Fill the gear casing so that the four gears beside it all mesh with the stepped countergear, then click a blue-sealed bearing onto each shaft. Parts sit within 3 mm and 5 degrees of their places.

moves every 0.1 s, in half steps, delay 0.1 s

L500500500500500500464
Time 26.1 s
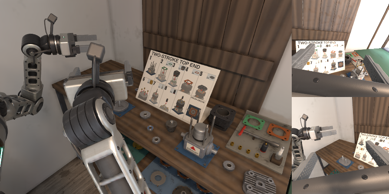C534 R471551358489507599599492512110e503605270 L454557426593507535535499406110e373619415

L518506487498502508500
L543514471492502523500
L549514465493502527500e482400545
L540514470492502523500e478404534
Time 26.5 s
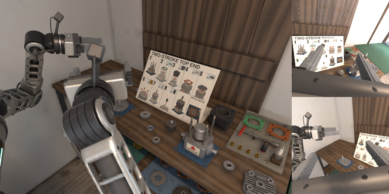C534 R471551358489507599599492512110e503605270 L461560421592521533534500406074e371606421

L533512477492502518500e483416523
L531510478494502517500e497424518
L533512477492502518500e532448516
L538514474491502521500e578480515
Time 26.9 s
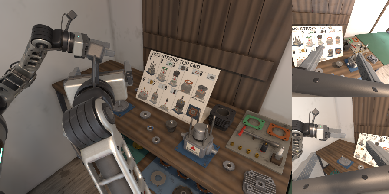C534 R471551358489507599599492512110e503605270 L468562415588536531533500406074e372590426

L545516470492504523500
L551516464493504527500
L556518456489502534500
L560520452489504537500e614464485
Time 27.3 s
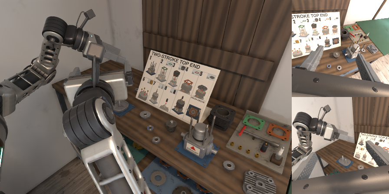C534 R471551358489507599599492512110e503605270 L479566407579556526531500405074e398587426

L562520451489504537500e591452482
Re500498500 L560520452489502534500e577442477
L558520453489504534500e569442472
L559518454488504535500e566442466
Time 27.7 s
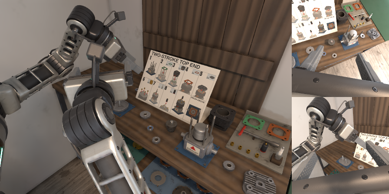C534 R471551358489507599599492512110e503605270 L491570398563575520529501404074e413578422

L559518454488504535500e566438458
L553516456488502532500e557442455
L544514461490502527500e547448457
L532508475494502517500e530466469
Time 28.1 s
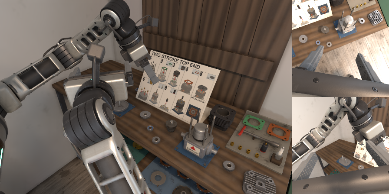C534 R471551358489507599599492512110e503605270 L505575387539591511527500404074e429562411

L513502490e511486487
hold
hold
hold
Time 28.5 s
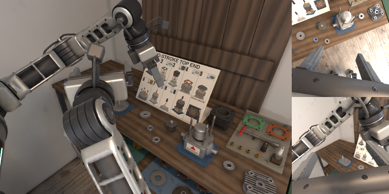C534 R471551358489507599599492512110e503605270 L506575385536593510526500403074e431560409

B500500503
B500500510
B500500520
L499500503 B500500530
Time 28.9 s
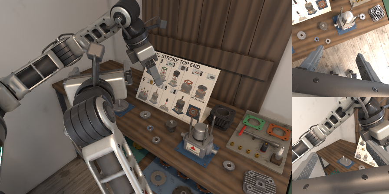C534 R470551359487507599599492514110e504605271 L504575388536593511528500404074e429560409

B500500539
R498500501 L498500501 B500500548
L498500501 B500500556
R498500501 B500500562
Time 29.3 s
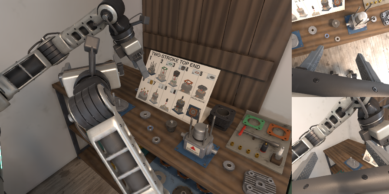C534 R461551368474507596596492527110e506605284 L491575401535593515541500409074e416560412

B500500567
B500500572
R498500501 L498500501 B500500576
B500500578
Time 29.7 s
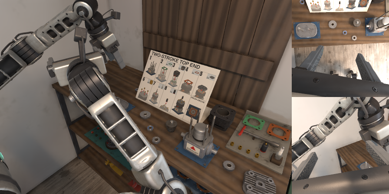C534 R442551381451507587587492549110e506605313 L463575421530593523562500421074e385561413

B500500578
B500500577
B500500575
B500500572
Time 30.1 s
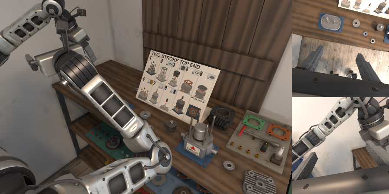C534 R420551389432507573572492569110e499605338 L432575432524593530579500438074e357561406

B500500568
L502500499 B500500563
B500500556
R502500499 B500500548
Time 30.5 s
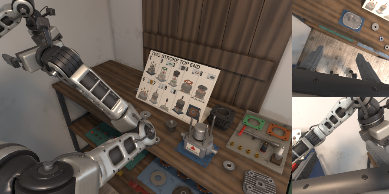C534 R404551391420507560559492580110e492605353 L408575436518592533588500453074e341561398

B500500539
L502500499 B500500530
R503500501 B500500521
L503500501 B500500511
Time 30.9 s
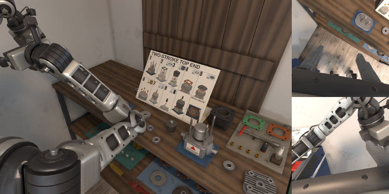C534 R393551391414507550550492586110e484605364 L392575436514592535593500463074e329561390

L503500501 B503500503
B512500499
B524500499
B537500500
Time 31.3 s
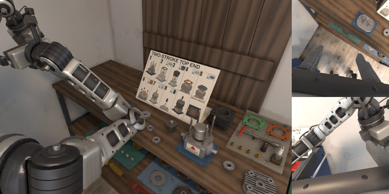C534 R393551396413507549549492587110e484605371 L392575441514592536593500464074e329560394

B547500501
B554500501
B559500501
B561500501
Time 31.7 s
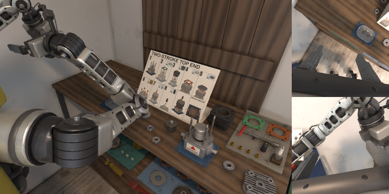C534 R397551419413507549549492587110e487605394 L395575464513592536593500465074e332561417

B561500501
B557500500
B551500500
B542500500
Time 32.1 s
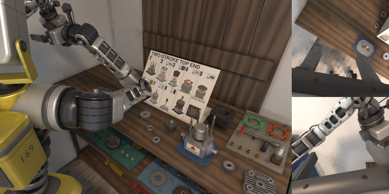C534 R401551445413507549548492587110e491605420 L399575490513593535594500465074e336561442

B531500501
B519500500
B508500499
B501500489
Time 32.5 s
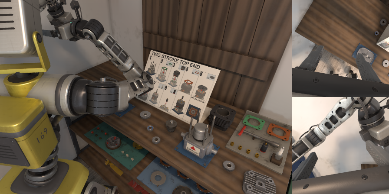C534 R402551455413507549548492587110e492605429 L400575500513593535594500465074e337561451

B499500473
R504500500 L504500500 B499500460
B500500460
B501500471
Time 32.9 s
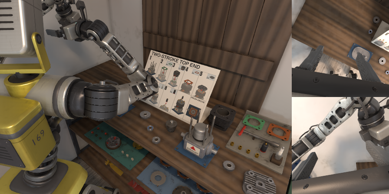C534 R412551454419507558557492582110e499605420 L415575499517593534589500455074e347560458

hold
R496500500 L496500500
hold
hold
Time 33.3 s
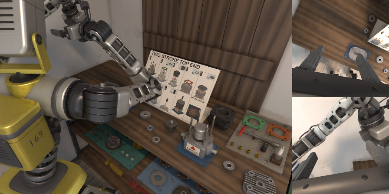C534 R414551454420507559559492581110e500605418 L417575499518593534589500453074e349560460

hold
hold
hold
R531490486495506499471
R567480473487512498500
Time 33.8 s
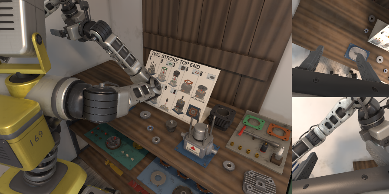C534 R416550453421508561560493580101e502604418 L417575499518593533589500453074e349561460

R587480466485516497500
R595486468484518496500
R601492472481520495500
R604498472479520496500
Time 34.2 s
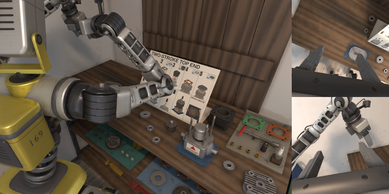C534 R434547447429517568569500572081e512598413 L417575499518593534588500453074e349561460

R605504474479520496500
R605510478478520494500
R606512480476522495500e546492443
R606512480479522496500e539496443
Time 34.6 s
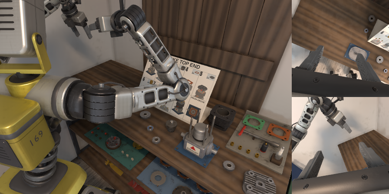C534 R460548440442532575581510558081e527594398 L417575499518593534588500453074e349560460

R605512478479520496500e537494440
R607516477478520494500
R606522480478522494500e539490415
R601532483476524495500e539484395
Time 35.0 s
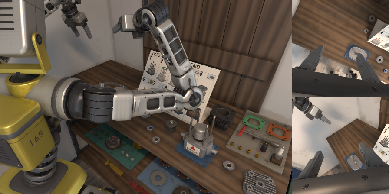C534 R484552435456546577589515542081e535593382 L417575499518593534588500453074e349561460

R585548488476526495500e529492398
R566568494475526493500
R543586503474524494500
R522598510475524496500
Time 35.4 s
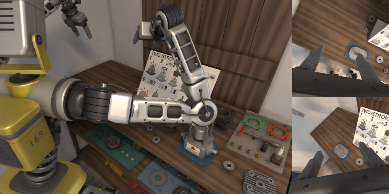C534 R498564434471560575596517524081e539593367 L417575499518593534588500453074e349561460

R505604513478524494500
R495604515481522495500e492530486
R491604517479520496500e493528495
R489606518479520496500e493524500
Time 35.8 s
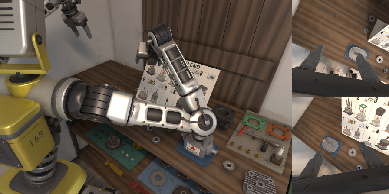C534 R499590437486574566599517502081e537600361 L417575499518593534588500453074e349560460

R488604516481520495500
R489602513481520495500
R490604515479520496500
R488604516479520496500
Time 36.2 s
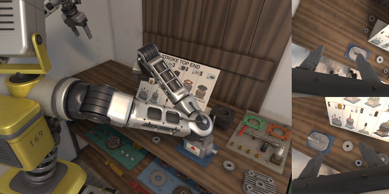C534 R496613441499584555598512484081e535606363 L417575499518593534589500453074e349561460

R488602516480520498500
R489602513482520497500
R489602513481520495500
R489600513481520495500
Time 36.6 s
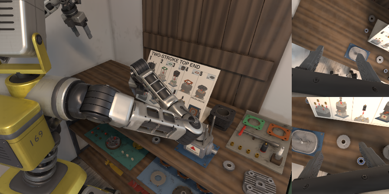C534 R494637444509591541594506467081e529616370 L418575499518593534589500453074e349561460

R491588512482518497500
R492570509486514496500
R496538505
R498510501498502501500
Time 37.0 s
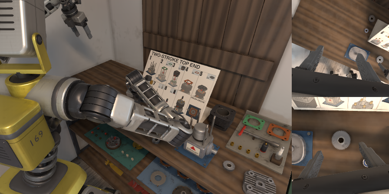C534 R492652446515594531591500458081e524622374 L417575499518593534589500453074e349561460

hold
R500498500500500500500
R501502502
R504518507
R507534512
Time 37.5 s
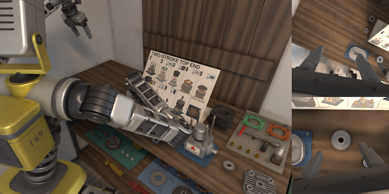C534 R492652447514594530590500457081e524623374 L417575499518593534589500453074e349561460

R508542514
R508540514
R505524509
hold
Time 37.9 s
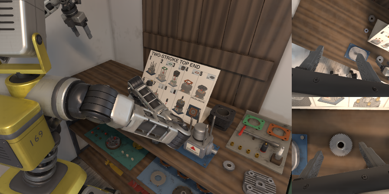C534 R494660449514594530590500457081e523624373 L417575499518593534589500453074e349561460

hold
hold
R502512503
R504524507
